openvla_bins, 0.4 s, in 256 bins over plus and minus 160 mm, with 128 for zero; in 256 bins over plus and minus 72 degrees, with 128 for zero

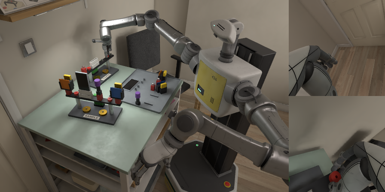R -294 -319 1618, -1 80 60, -10 -60 80, 21, tips 16 32 134, 26 70 135, 5 70 135, -11 44 65. L 25 255 718, 0 79 61, 93 -23 30, 104, tips 9 10 133, 25 -112 135, 6 -113 135, -11 -113 131. Base. Camera 872, 0 -79 -61

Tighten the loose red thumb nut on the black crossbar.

128 128 128 128 89 98 64 128 126 128 129 132 128 128 131 128 128 128 128 129 128 128 128 128 128 255 128 128 128 128 128 128 128 128 128 128 128 128 128 128 128
